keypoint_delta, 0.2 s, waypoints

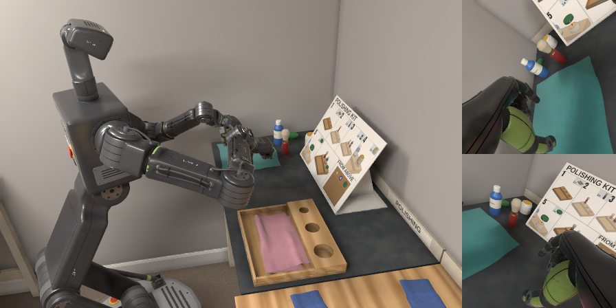R 60 753 1239, -3 94 34, 86 -16 49, 40, tips 15 9 125, 15 85 126, 6 43 74, -10 41 66, -21 40 59. L -40 757 1405, 1 96 30, -86 16 -49, 40, tips 15 -9 124, 15 -85 125, 6 -43 74, -10 -40 66, -21 -39 59. Base. Camera 880, -3 51 86, 100 7 0

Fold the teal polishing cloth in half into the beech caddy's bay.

R499499499497501499504500504t500500500i500500500m500500500l500500500 L499500499500499502500499502t500500500i500500500m500500499r500500499l501500500 B499508523
